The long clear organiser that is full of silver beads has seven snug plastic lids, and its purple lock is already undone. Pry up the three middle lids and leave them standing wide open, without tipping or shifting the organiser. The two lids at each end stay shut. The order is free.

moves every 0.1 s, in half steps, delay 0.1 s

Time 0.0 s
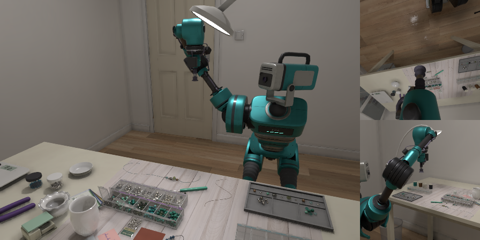C519 R514539472500600500593500464040e518528533

hold
R496508499477510493500e469532524
R490522497441524480500e434582563
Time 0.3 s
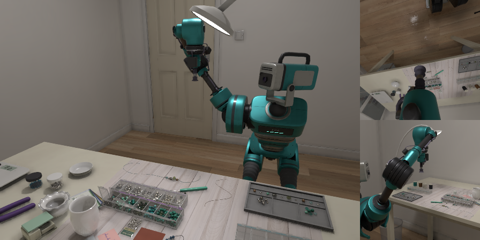C519 R514539472500600498593499463040e518528533

R485530496418532473500
R487532492413536469500
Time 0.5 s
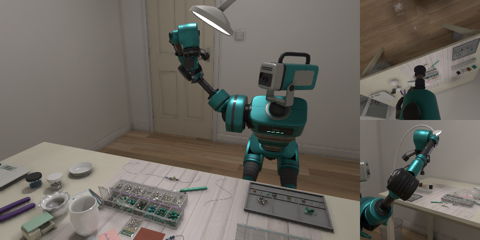C519 R512542471508595470587479456040e511536540

R490528489430530471500
R492522487454522474500
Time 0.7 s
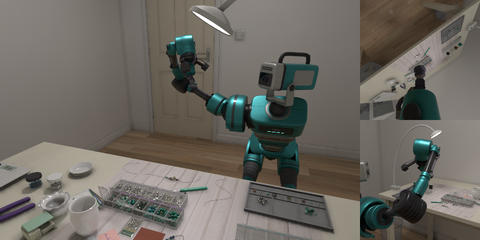C519 R511546470512576436575451456040e498561549

R494516487471518476500
R494516489475516477500
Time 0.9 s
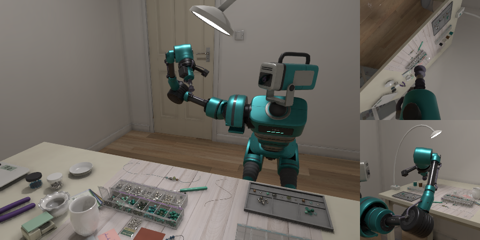C519 R510548469514568428569441457040e496567548

R496520486476518475500e450622384
R493528475477526451500e469628371
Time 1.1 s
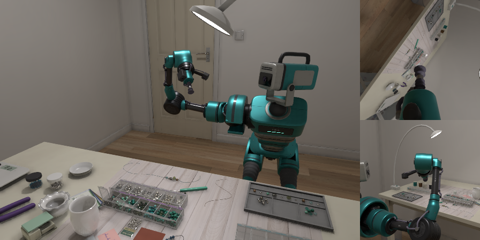C519 R510549468515559421561431460040e490579541

R485540464478534424500
R483546460480538414500
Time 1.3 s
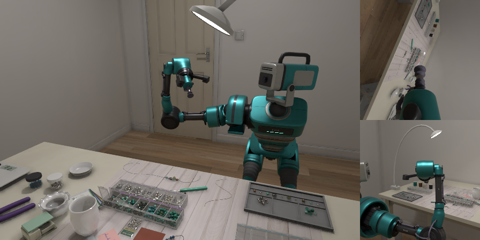C519 R509553464518548414539416461040e486593526

R486542457484542413500
R488538455499548417500e519560479
